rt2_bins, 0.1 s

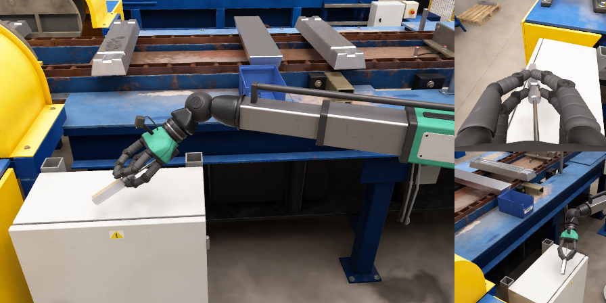R 981 -208 1081, 76 28 -59, 34 -94 0, 0, tips 18 -5 146, 18 8 146, -18 21 146, -18 -7 146. Camera 802 620 1644, -7 -85 -52, -100 8 0

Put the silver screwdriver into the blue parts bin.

0 128 128 136 128 128 128 254 128 128 128 128 128 128 128 128 128 128 128 128
